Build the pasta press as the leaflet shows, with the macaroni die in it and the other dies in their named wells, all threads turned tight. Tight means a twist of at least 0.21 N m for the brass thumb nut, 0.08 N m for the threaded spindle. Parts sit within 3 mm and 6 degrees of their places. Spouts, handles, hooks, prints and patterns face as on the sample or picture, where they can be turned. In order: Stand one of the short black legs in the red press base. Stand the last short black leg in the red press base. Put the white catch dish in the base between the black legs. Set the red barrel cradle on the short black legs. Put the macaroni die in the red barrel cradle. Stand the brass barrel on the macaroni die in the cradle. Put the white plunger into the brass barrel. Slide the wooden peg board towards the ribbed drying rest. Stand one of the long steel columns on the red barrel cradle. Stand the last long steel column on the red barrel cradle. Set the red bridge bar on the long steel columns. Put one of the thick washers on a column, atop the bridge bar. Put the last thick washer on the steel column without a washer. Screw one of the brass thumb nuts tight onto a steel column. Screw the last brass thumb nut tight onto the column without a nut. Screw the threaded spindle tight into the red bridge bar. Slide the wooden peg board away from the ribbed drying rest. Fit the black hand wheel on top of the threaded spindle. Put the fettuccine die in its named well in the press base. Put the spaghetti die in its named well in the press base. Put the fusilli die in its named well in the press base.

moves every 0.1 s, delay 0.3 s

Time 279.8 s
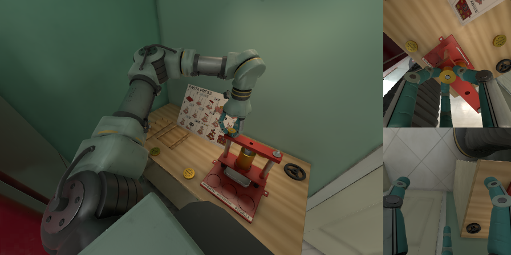C540 R618597244500600500459500591142t500418647i571541647m429541647e633557178 L541581344501600500572500569023t500520647i514487645m486487645e470522353 E544539

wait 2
Lt499476487i483529481m524511485
Lt499477488i482528482m522511487
Lt500489495i490514493m511505495
Lt500501500i500500501m501500500
L499499500t500501500i501499500m499499500
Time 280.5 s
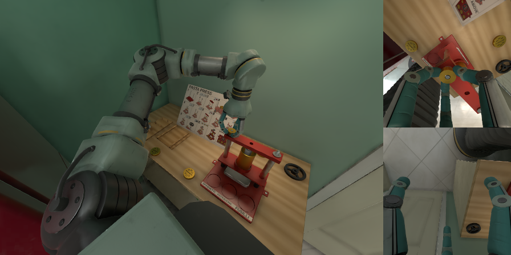C540 R618597244500600500459500591142t500418647i571541647m429541647e633557178 L541581344501600500572500570023t500521647i514488646m485487645e470522353 E544539

Lt500502500i503499500m498498500
Lt500503499i504500499m498498499
Lt500509500i510498500m492496500
Lt500509500i512497500m489497501
Lt500506500i509498500m492499501
Li505499501
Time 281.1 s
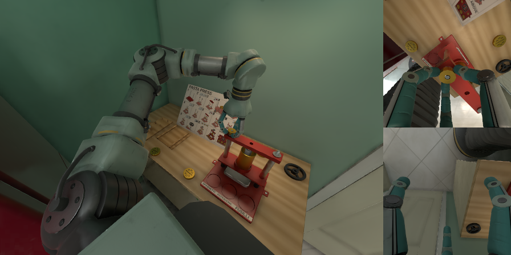C540 R618597244500600500459500591142t500418647i571541647m429541647e633557178 L541581345501600500572500569029t500523647i516485646m483486645e470522352 E544539

Lm498501501
L497489500i501501501
L495475502i500501500
L487469506500490500500
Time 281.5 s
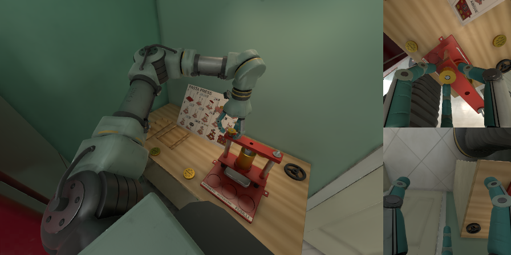C540 R618597244500600500459500591142t500418647i571541647m429541647e633557178 L541581344501600500572500569047t500532646i527483646m474484646e470522352 E544539

L476475511500475500500
L461487517500458500500
L448499524500445500500
L440506528499437500500
